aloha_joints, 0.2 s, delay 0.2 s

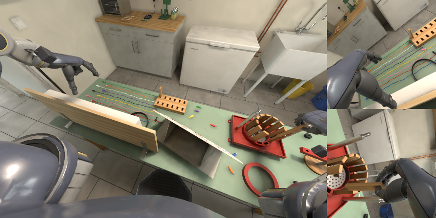R joints 83 38 -29 103 49 -87 -60, 407 -548 1047, 28 -44 -85, 93 34 13, 6, tips 15 37 124, 23 58 125, 6 58 125, -10 43 56, -22 42 51. L joints 88 84 -52 107 91 -92 6, 401 380 1172, 0 0 -100, -98 18 0, 96, tips 15 12 123, 23 -106 124, 6 -106 125, -10 -40 66, -21 -39 60. Torso joints 618. Base. Camera 104 11 1470, 58 9 -81, 15 -99 0
[1.544, 1.468, -0.903, 1.860, 1.588, -1.599, 0.110, 1.00, 0.015, 0.012, 0.123, 0.023, -0.106, 0.124, 0.006, -0.106, 0.125, -0.010, -0.040, 0.066, -0.021, -0.039, 0.060, 1.457, 0.672, -0.514, 1.801, 0.861, -1.512, -1.053, 0.07, 0.015, 0.037, 0.124, 0.023, 0.058, 0.125, 0.006, 0.058, 0.125, -0.010, 0.043, 0.056, -0.022, 0.042, 0.051, 0.618, 0.000, 0.000, 0.000]

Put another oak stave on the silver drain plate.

[1.544, 1.469, -0.903, 1.861, 1.588, -1.599, 0.111, 1.00, 0.015, 0.012, 0.123, 0.023, -0.106, 0.124, 0.006, -0.106, 0.125, -0.010, -0.040, 0.066, -0.021, -0.039, 0.060, 1.492, 0.454, -0.542, 1.731, 0.790, -1.337, -1.265, 0.00, 0.016, 0.060, 0.115, 0.021, 0.046, 0.120, 0.005, 0.045, 0.119, -0.011, 0.043, 0.056, -0.021, 0.042, 0.051, 0.618, 0.000, 0.000, 0.000]
